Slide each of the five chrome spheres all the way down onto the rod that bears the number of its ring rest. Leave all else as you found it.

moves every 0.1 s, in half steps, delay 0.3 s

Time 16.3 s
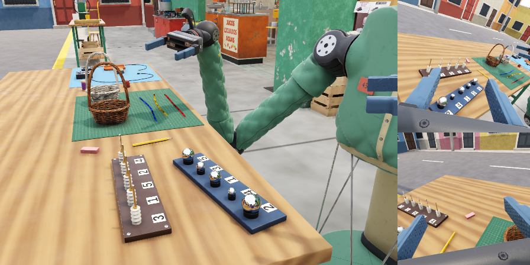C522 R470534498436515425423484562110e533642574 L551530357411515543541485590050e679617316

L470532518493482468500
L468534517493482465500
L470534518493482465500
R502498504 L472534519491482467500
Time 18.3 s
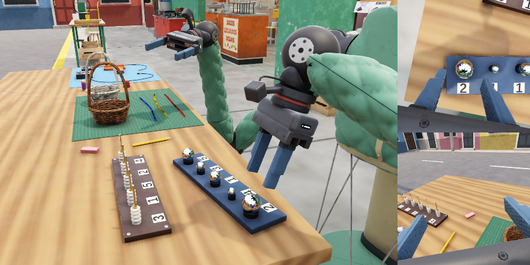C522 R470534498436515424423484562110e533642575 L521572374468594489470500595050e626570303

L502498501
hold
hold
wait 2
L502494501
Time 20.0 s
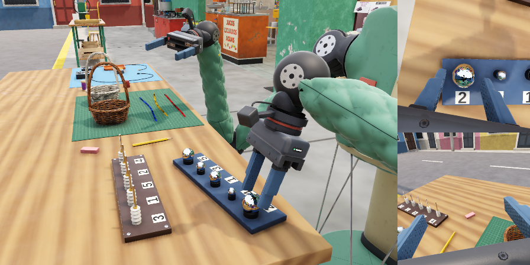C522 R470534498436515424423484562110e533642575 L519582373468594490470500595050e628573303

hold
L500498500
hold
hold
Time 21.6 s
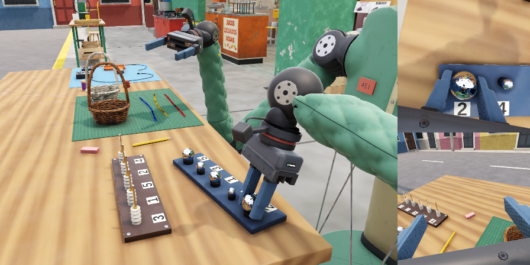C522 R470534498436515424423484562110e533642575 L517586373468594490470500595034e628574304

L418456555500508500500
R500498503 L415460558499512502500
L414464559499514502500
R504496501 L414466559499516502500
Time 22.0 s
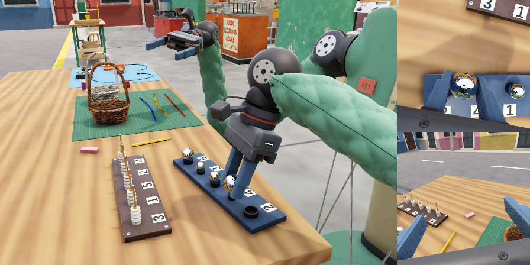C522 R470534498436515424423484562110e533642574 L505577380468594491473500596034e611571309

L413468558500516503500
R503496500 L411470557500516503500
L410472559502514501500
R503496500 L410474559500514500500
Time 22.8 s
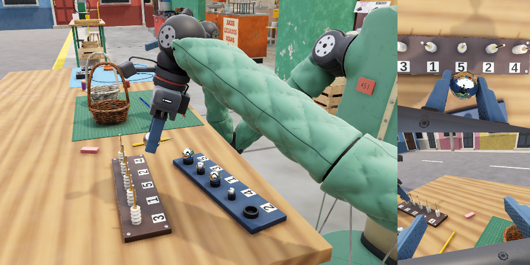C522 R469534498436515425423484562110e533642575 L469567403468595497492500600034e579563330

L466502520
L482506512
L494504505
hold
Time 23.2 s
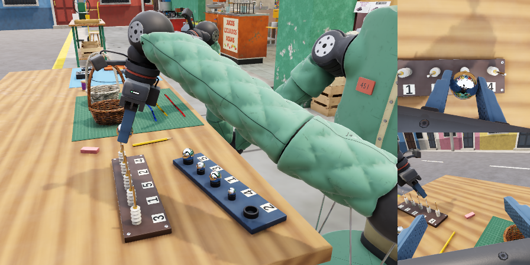C522 R469534498436515424423484562110e533642575 L455566412467594498494500600034e566560342

hold
hold
hold
hold
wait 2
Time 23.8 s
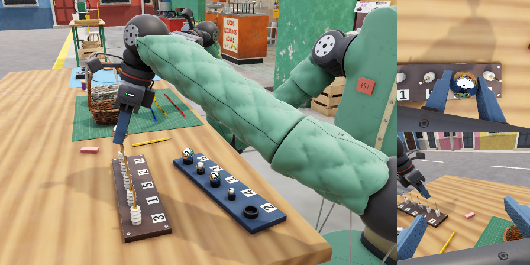C522 R470534498436515424423484562110e533642575 L453567412467594498494500600034e566560343

L505498496
L506502495
L505506496
L504506501
L503504502
L503500500
L503500500
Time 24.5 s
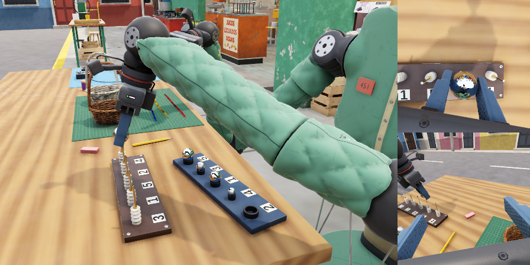C522 R470534498436515424423484562110e533642575 L454568412467594498494500600034e566561342

L503500500
L503502500
L503504500
hold
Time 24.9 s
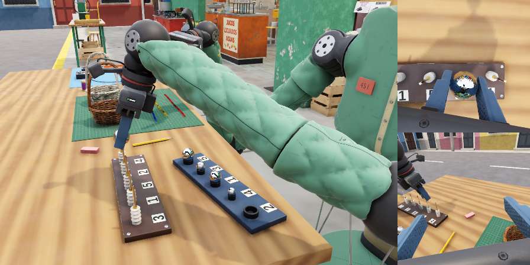C522 R470534498436515424423484562110e533642575 L454569412466594498494500600034e567561342

hold
L503502500
L503500500
L503500502
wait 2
L504500501
L507500500
L510500500
L513500499
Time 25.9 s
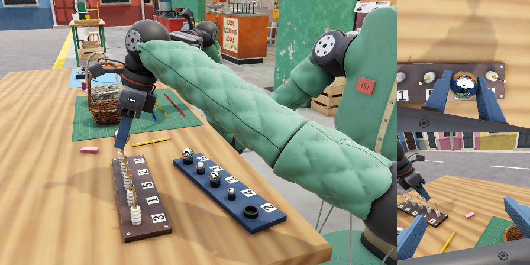C522 R470534498436515424423484562110e533642575 L454569412466594498494500600034e567561342

hold
hold
hold
hold
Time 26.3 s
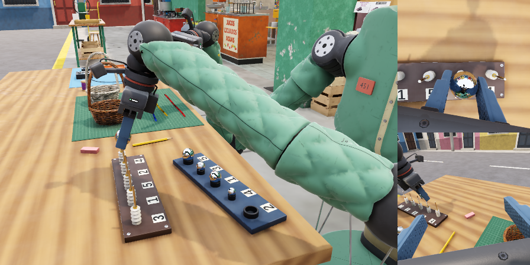C522 R470534498436515424423484562110e533642575 L455569412466594498494500600034e567562341

L497498498
L492498497
L491498499
L494498498
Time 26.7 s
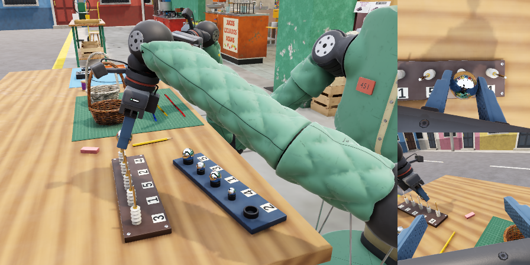C522 R470534498436515424423484562110e533642575 L455569412466594498494500600034e567562341

L492500497499500502500
L492500497
hold
hold
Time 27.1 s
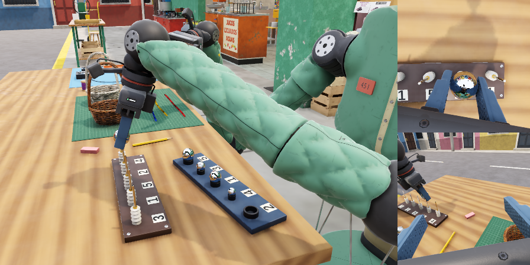C522 R470534498436515424423484562110e533642575 L454569412467594498494500600034e566561342

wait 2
L500498500
L502498501
L504498501
L506498502
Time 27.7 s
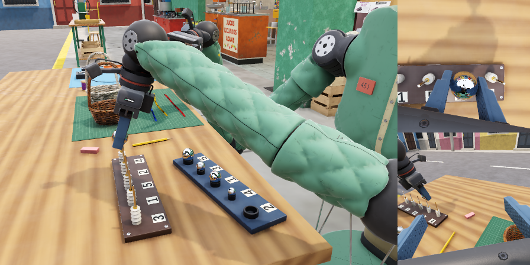C522 R470534498436515424423484562110e533642575 L453569412467594498494500600034e566561343

L509498501
hold
hold
hold
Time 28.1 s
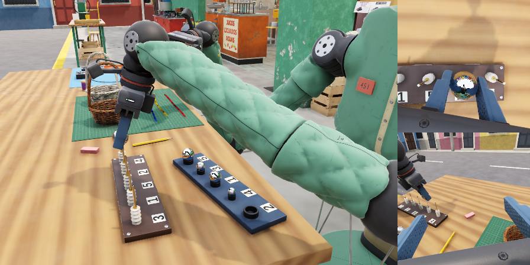C522 R469534498436515424423484562110e533642575 L453570412466594497494501600034e566561342

L504496501501502508500
L504496498500502517500
L505498496500500514500
hold
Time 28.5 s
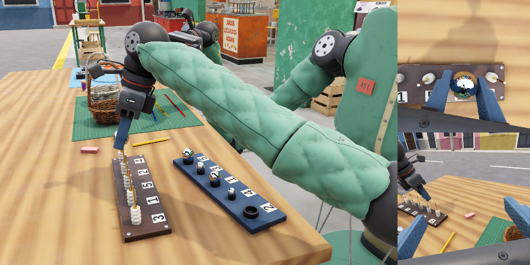C522 R469534498436515424423484562110e533642575 L453570412464593498494500600034e567562341

L504498498
hold
hold
R503496500
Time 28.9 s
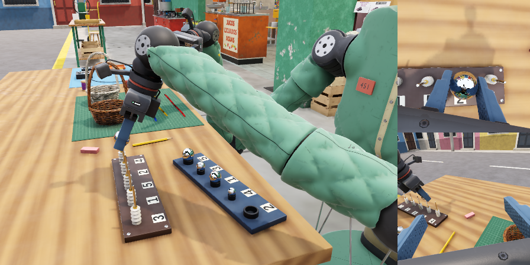C522 R469534498436515424423484562110e533642575 L453570412458591497494500600034e569564340

L504496498
L504502498
L504506498
L504510498
L504510498
L504514498
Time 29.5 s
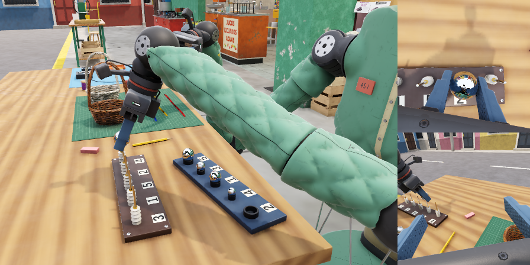C522 R469534498436515424423484562110e533642575 L453571412458591497494500600034e569564340

L504518498
hold
hold
hold
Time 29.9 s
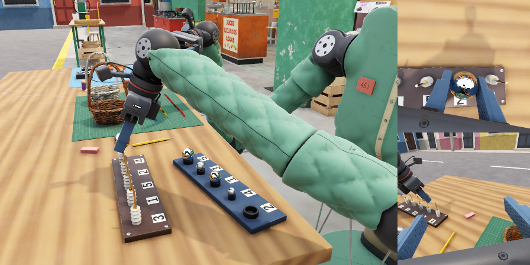C522 R470534498436515424423484562110e533642575 L453571412458590497494500600034e569564340

hold
L504502498500500500512
hold
hold
hold
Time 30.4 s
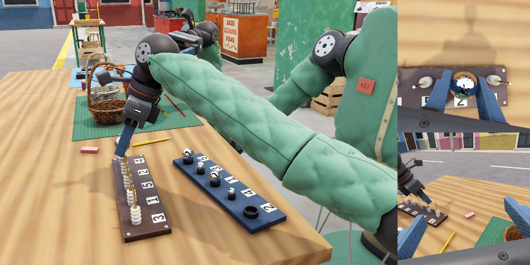C522 R469534498436515424423484562110e533642575 L453573412458591497494500600034e569565339

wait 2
L503496500
hold
L503496500
L502496501
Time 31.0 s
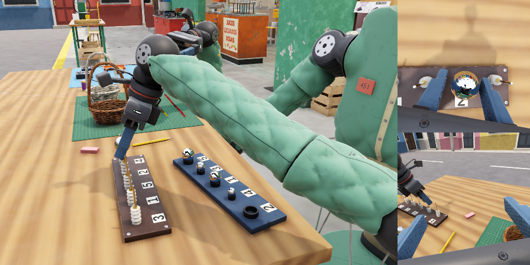C522 R469534498436515424423484562110e533642575 L454574412458591497494500600046e570566339

hold
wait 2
L504478498
L508458496
L523432492
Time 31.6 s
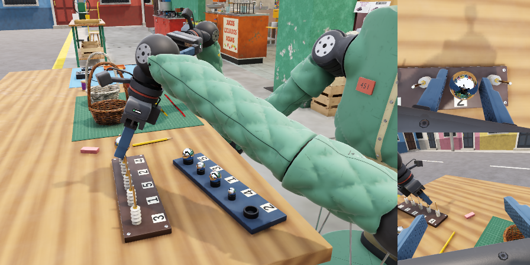C522 R469534498436515424423484562110e533642575 L453574412458591497494500600046e569566340

L541418483501498498500
L567424471502492497500
R504496498 L587446463501490496500
L600472455501488496500e555484443
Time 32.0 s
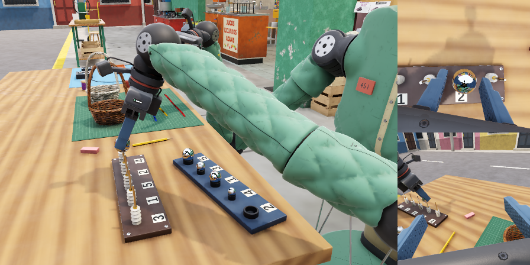C522 R469534498436515424423484562110e533642575 L455567412458591497494500600046e569562339

L607490453502488494500e569478433
L605508454500488493500e572486436
L607518456500488493500e580476434
L604532456500488493500e583488438
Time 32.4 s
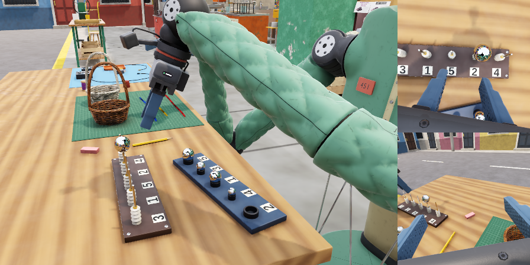C522 R470534498436515424423484562110e533642575 L474555403461592495486500599046e582555326

L602538457502488494500e582508445
L596548460502490494500
L586548465
L567548471
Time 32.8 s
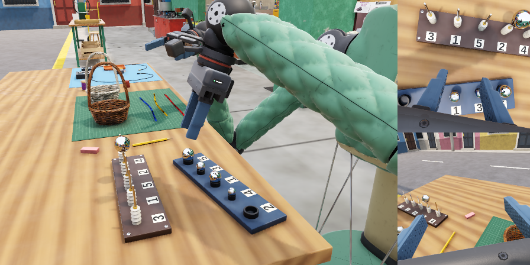C522 R470534498436514424423484562110e534642575 L496560395465593492478500598046e599552313

L552546478
L530536489
L516526494
L506512499
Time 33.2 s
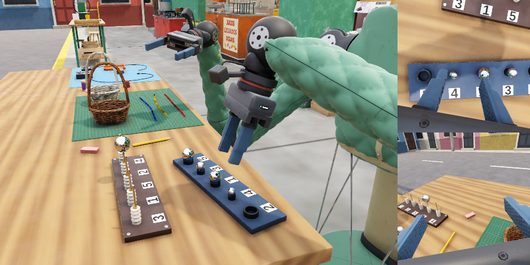C522 R470534498436515424423484562110e534642575 L512570388467594491475500597046e614557306

hold
L502498501
hold
hold
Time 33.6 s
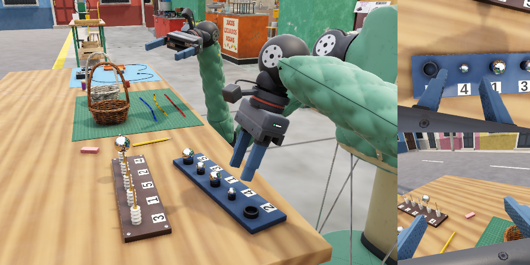C522 R470534498436515424423484562110e534642575 L515575387467594491475500597046e616559305

hold
hold
L502498501
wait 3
L496512499500500500485
L490528498
L487540498
L488538496
L492530497
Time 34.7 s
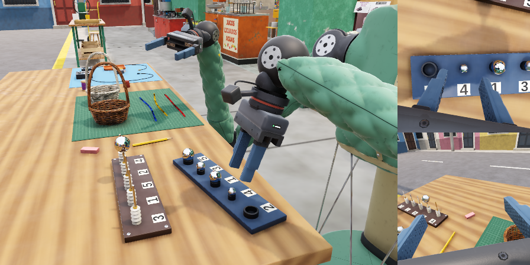C522 R470534498436515424423484562110e534642575 L514577387467594491475500597044e616561305

L494520498
hold
hold
hold
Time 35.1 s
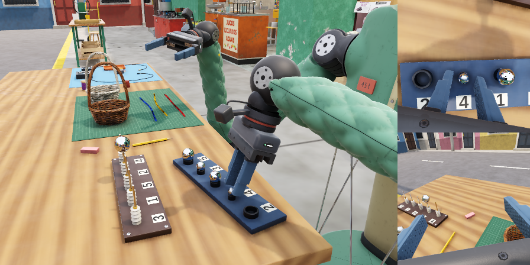C522 R470534498436515424423484562110e534642575 L511585386467594491475500597031e616564306

hold
L503498500500500500469
hold
hold
L502496501
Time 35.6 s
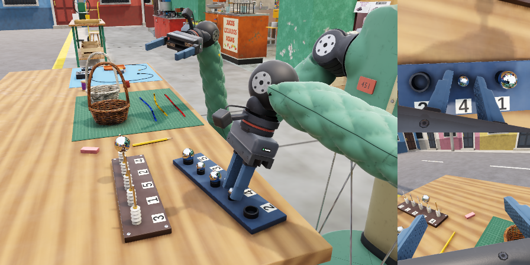C522 R470534498436515424423484562110e534642575 L511585386467594491475500597031e616565306

hold
hold
hold
hold
L499482502
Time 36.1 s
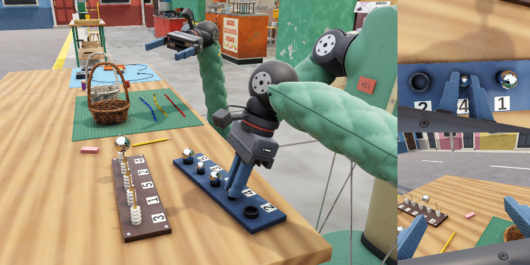C522 R470534498436515424423484562110e534642575 L511585386467594491475500597014e616565306

L491464506
L468452524
L443454543500502500500
L426456553500508500500
R502498501 L417460559499512502500e407476552
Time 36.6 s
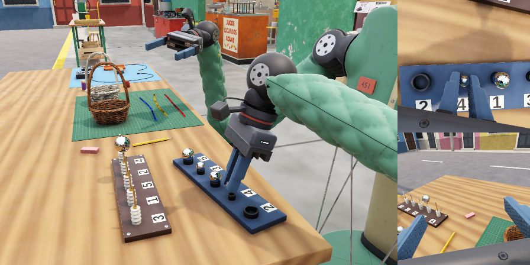C522 R470534498436515425423484562110e534642575 L508580388467594492475500597014e611562308

L417466559499514502500
L415468562499514502500
L416470561502514501500
L416474561502514501500
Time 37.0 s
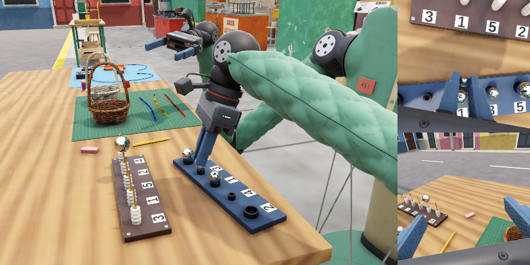C522 R469534498436515424423484562110e533642575 L491572400467594493482501598014e593557317

L414478559500514503500
L413480561499514502500
L417484559499510502500
L422486555500506503500
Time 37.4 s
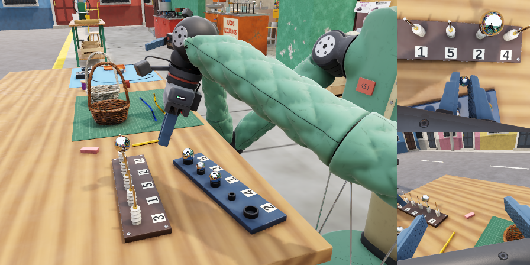C522 R470534498436515425423484562110e533642575 L472567412467594497492500600014e576553330

L437494541
L450500533
L469506520
L482508515
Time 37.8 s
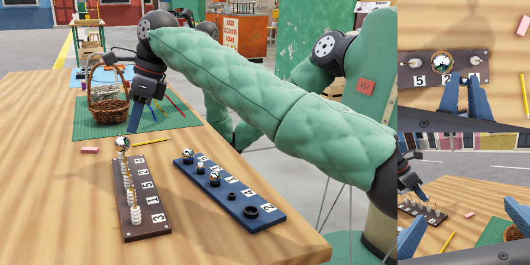C522 R469534498436515424423484562110e533642575 L455565424467594499497500600014e564550344

L495504504
hold
hold
hold
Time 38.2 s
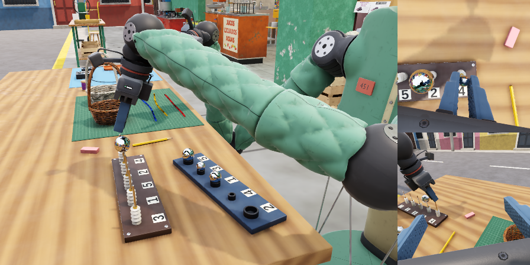C522 R470534498436515424423484562110e533642575 L450567427466594499497500600014e560550348

L503498500
hold
L504498498500502500500
hold
L504496498500500500500
L503496500
